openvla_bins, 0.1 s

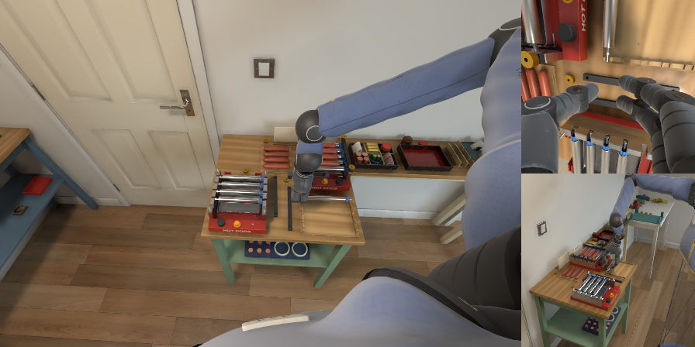R 144 62 917, 3 40 92, -5 92 -39, 24, tips 0 -24 177, 15 23 178, -15 23 178. Base. Head -19 51. Camera 871, 0 -63 -78

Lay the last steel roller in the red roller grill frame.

144 129 132 128 128 128 40 128 128 128 128 128 128 128 128 128 128 128 128 128 128
